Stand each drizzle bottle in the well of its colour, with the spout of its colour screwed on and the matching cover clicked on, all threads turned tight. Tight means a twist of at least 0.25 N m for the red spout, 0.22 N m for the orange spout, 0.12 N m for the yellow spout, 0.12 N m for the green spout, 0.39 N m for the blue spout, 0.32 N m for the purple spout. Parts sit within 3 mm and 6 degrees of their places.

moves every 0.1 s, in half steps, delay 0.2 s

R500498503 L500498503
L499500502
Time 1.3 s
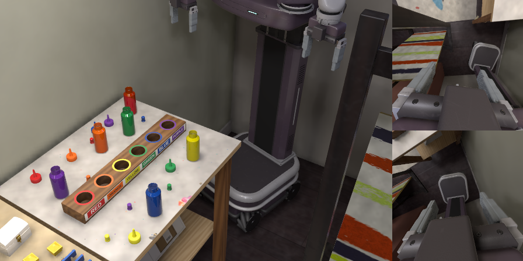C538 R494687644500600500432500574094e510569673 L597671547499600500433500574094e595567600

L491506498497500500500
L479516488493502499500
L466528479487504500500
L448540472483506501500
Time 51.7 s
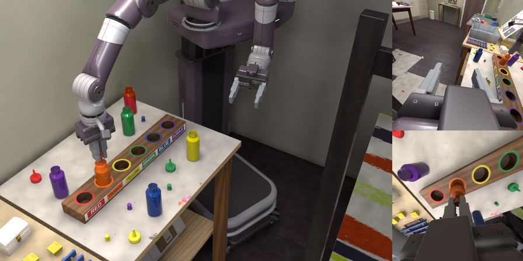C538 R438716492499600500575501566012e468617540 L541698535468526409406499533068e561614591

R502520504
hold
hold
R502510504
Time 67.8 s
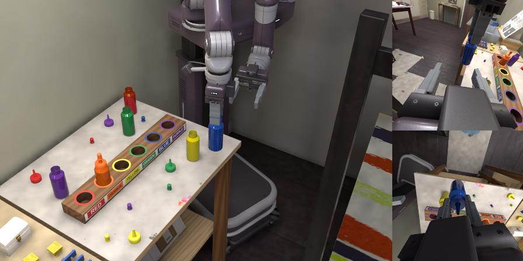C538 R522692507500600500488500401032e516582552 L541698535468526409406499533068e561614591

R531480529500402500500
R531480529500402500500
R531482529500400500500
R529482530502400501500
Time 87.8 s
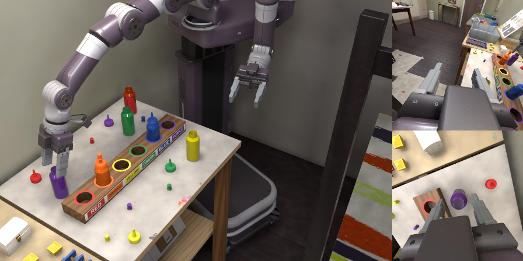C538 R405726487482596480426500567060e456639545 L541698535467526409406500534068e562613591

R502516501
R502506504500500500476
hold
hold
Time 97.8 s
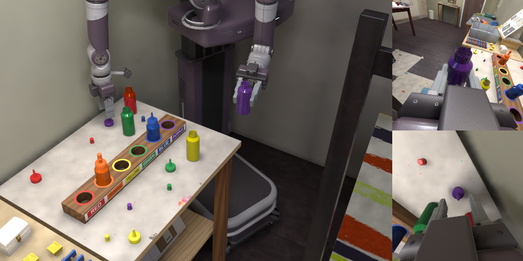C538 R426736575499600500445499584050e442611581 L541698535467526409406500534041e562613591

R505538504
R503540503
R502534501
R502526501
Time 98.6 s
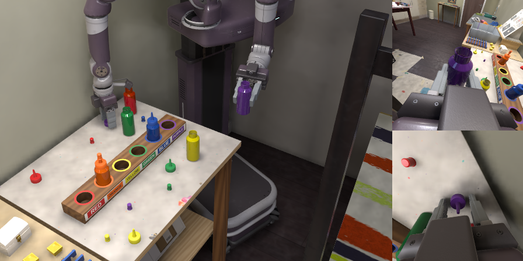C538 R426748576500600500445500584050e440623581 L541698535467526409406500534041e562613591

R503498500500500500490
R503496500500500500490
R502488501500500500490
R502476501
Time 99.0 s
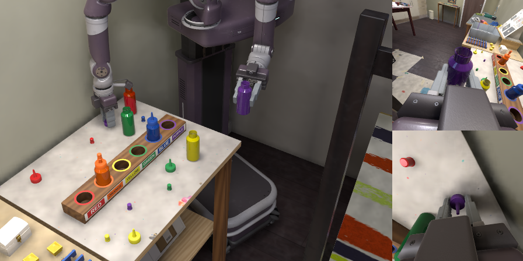C538 R426749576500600500445500584032e439623581 L541698535467526409406500534041e562613591

R506448500500496500500
R511422496500490500500
R526406494500478500500
R544400488500466500500
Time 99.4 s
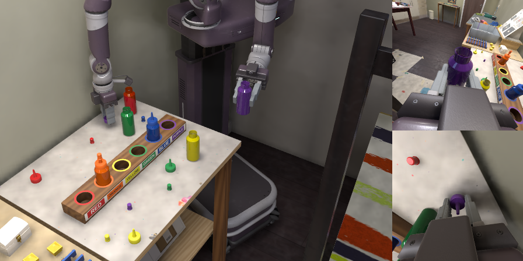C538 R427740575500600500443500582032e442613581 L541698535467526409406500534041e562613591

R565408479501454498500
R580420474500446497500
R593434471500440497500
R601446468501434498500
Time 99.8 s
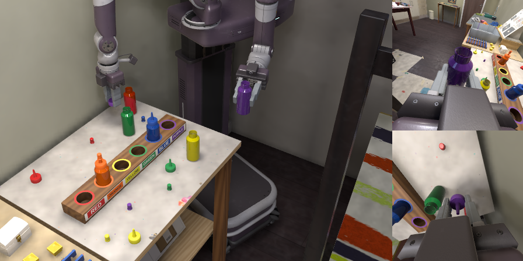C538 R438720572499600500422499563032e454593578 L541698535467526409406500534041e562613591

R604452467501428498500
R604454467498426499500e586456476
R605454469498422499500e592458481
R607456470501416498500e590458484
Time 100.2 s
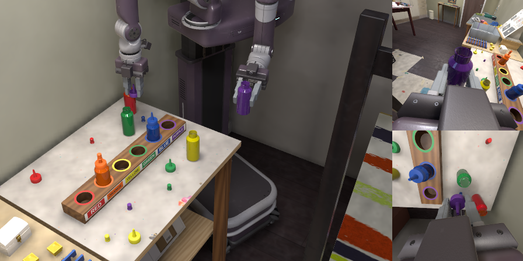C538 R456710566499600500403499524032e466584573 L541698535467526409406500534041e562613591

R605454469501412498500e593460490
R604456467501410498500e591462501
R607456467500408497500e586466510
R607454467500406497500e579468518
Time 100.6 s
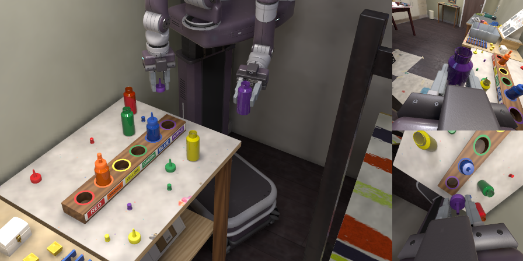C538 R482699558499600500411499455032e493572571 L541698535467526409406500534041e562613592

R607454467500404497500
R604454467500406497500
R604454467500410497500
R605454466501412498500
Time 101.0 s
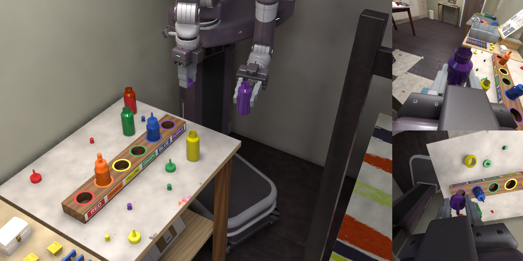C538 R502690551499600500454499411032e506567574 L541698535467526409406500534041e562613591

R605454466501418498500
R604456467501426496500
R600464469501436496500
R587476474500454497500
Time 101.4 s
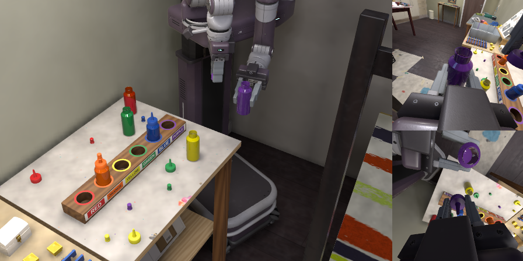C538 R524680544498600500517500402032e516563579 L541698535467526409406500534041e562613591

R558492484498472499500
R526508494
hold
hold
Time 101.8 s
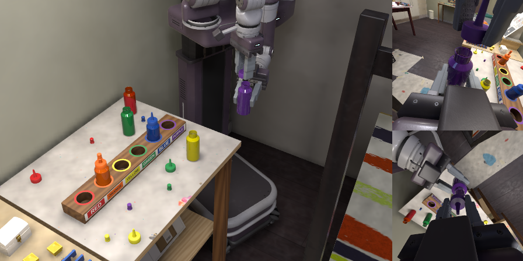C538 R542675538499600499551500414032e523564578 L541698535467526409406500534041e562613591

R502498504500498500500
R502500504
hold
R500498503
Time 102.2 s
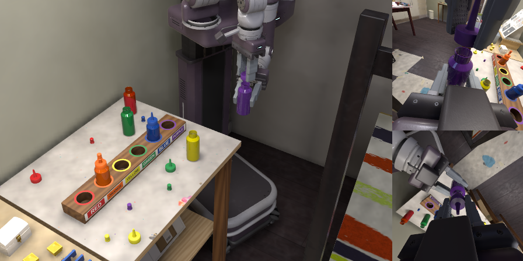C538 R543676538500600499552500415032e524564577 L541698535467526409406500534041e562613591

hold
hold
R499498504
hold
hold
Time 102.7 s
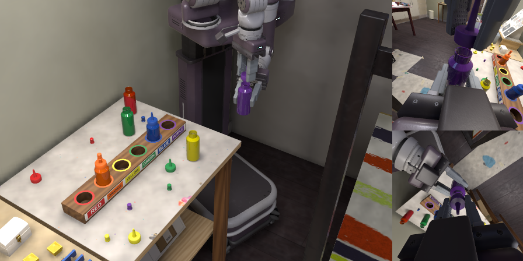C538 R543676538500600500552500415032e524565576 L541698535467526409406500534041e562613591

hold
R500500503500456500500
R500502503500412500500
R499502502502398501500
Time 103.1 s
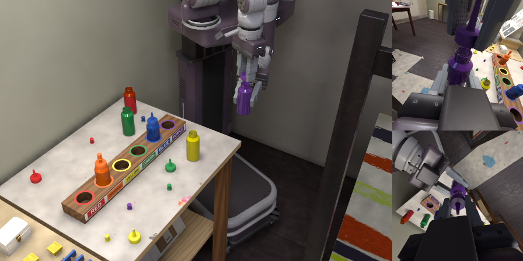C538 R543676538500600500557500418032e523565576 L541698535467526409406500534041e562613591

R499502502502394501500
R502500501501396498500
R500498503501404498500
R500498503500440500500
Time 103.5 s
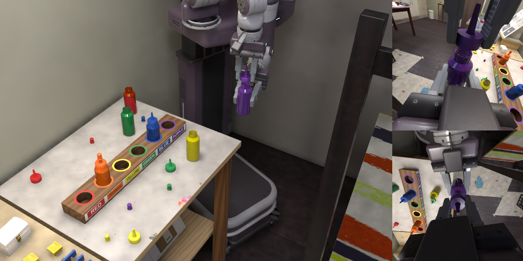C538 R543677538500600501598500482032e524565575 L541698535467526409406500534041e562613591

R500498503
hold
R500498503500500500500
hold
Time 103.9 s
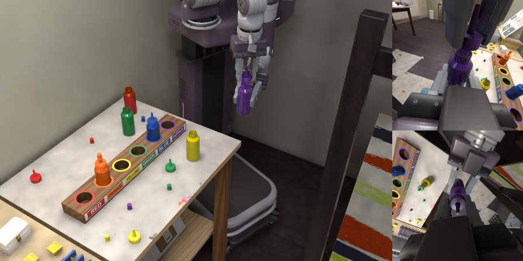C538 R543677538500600501598500518032e524565575 L541698535467526409406500534041e562613591

Re496508507
R500504503
R502510504497498500500
R503514503
R503516503
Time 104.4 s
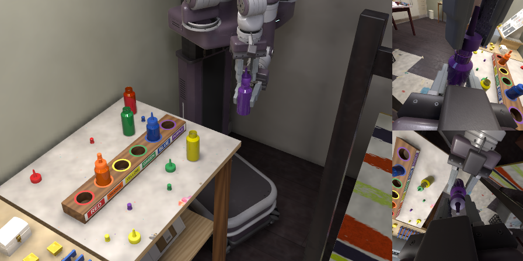C538 R543678538500600501598500519032e523566576 L541698535467526409406500534041e562614592

R502512501
R500508503
hold
hold
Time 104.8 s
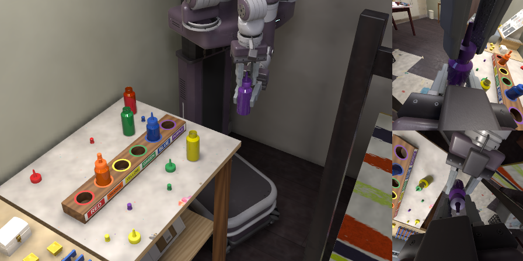C538 R543682538500600500598500519032e525568574 L541698535467526409406500534041e562613592

R500500503500546500500
R500502503500592500500
R500502503497606500500
R500502503497606500500
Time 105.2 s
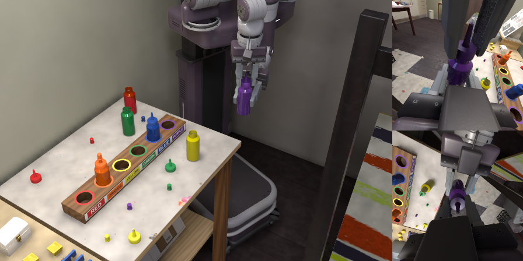C538 R543682538500600500600500495032e525568573 L541698535467526409406500534041e562613592

R500502503498608499500
R500502503500610500500
R500504503500608500500
R500504503497608500500
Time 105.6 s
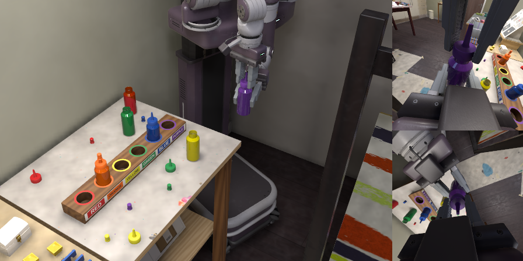C538 R543682538500600500565500424032e525568573 L541698535467526409406500534041e562614592

R500504503497608500500
R500504503498608499500
R500504503498608499500
R500504503499610502500
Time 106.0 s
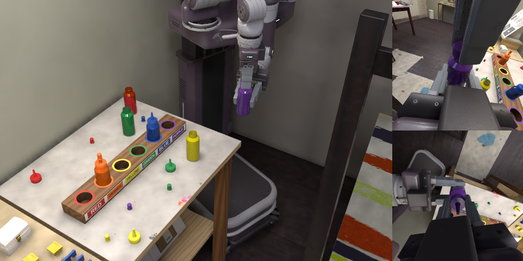C538 R543682538500600500489500401032e525568573 L541698535467526409406500534041e562614592

R500504503499608502500
R502504501497606500500
R500504503497608500500
R500504503497608500500
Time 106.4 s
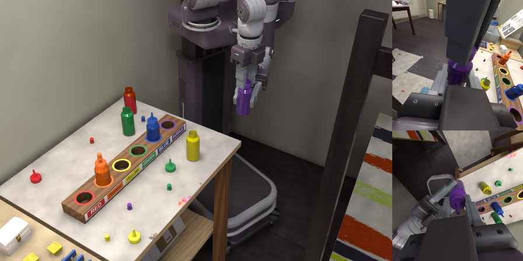C538 R543683538500600500414500449032e525569573 L541698535467526409406499534041e562614592

R500504503498608499500
R500504503498606499500
R500504503499606502500
R502504501499606502500
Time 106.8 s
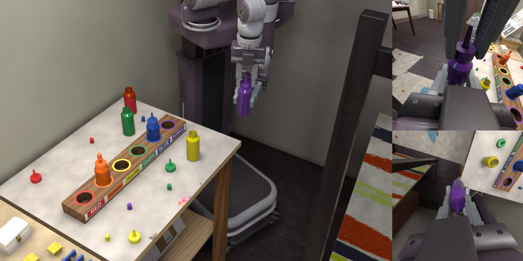C538 R543683538500600500402500519032e525569574 L541698535467527409406500534041e562614592

R500504503497608500500
R500504503498608499500
R500504503498606499500
R500504503499606502500
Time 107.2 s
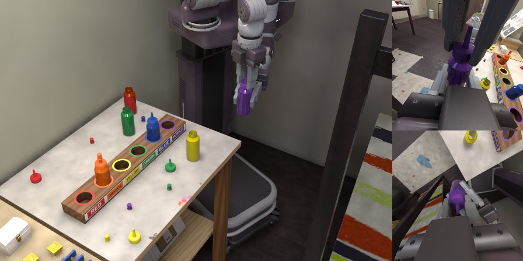C538 R543683538500600500447500585032e525569574 L541698535467526409406500534041e562614592

R500504503499608502500
R500504503498608499500
R499504504498606499500
R499504504499600502500
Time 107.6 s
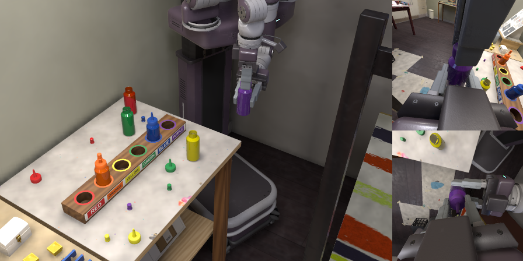C538 R543683538500600500526500597032e525569573 L541698535467527409406500534041e562614592

R499504504499564502500
R500504503500522500500
hold
hold
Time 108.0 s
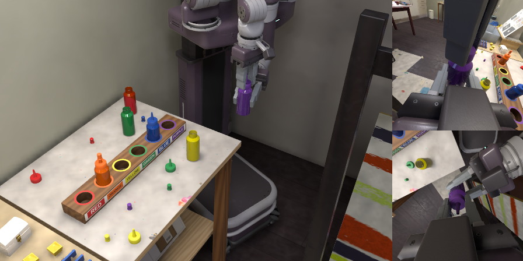C538 R543683538500600500574500567032e525569573 L541698535467526409406500534041e562614592

R500498503
hold
hold
hold
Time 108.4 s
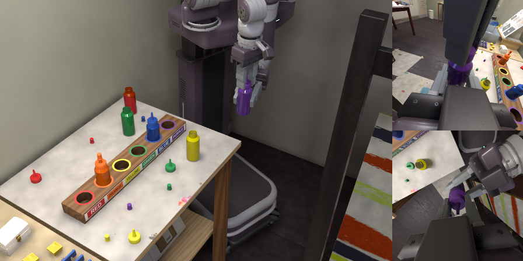C538 R543683537500600500575500566032e525569573 L541698535467526409406500534041e562613592

R500498503
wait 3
R500498503500500500512
hold
hold
R500502503500472500500
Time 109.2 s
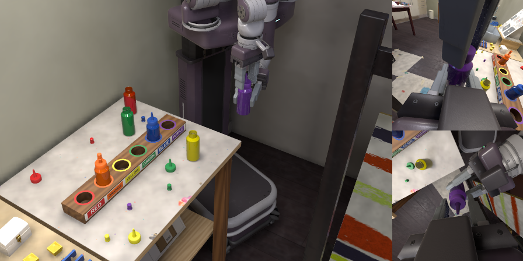C538 R543682537500600500575500566044e525569574 L541698535467526409406500534041e562613592

R502506504500426500500
R500504506500400500500
R499500504500394500500
R500498503500394500500
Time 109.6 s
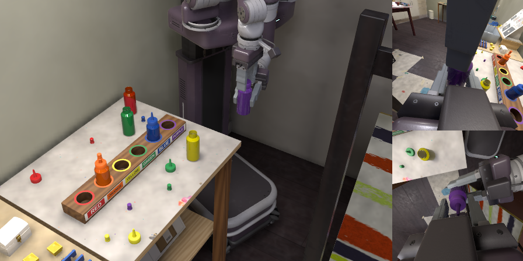C538 R543684538500600500546500589044e525569573 L541698535467526409406500534041e562613592

R500496503502392501500
R500496503502392501500
R500498503500392500500
R500498503500394500500
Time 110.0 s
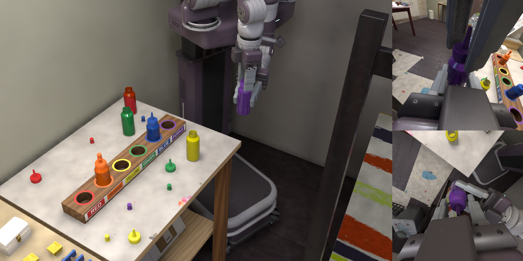C538 R543683538499600500467500594044e525569573 L541698535467526409406500534041e562613592

R500498503502394501500
R500498503502392501500
R500498503500394500500
R500498503500392500500
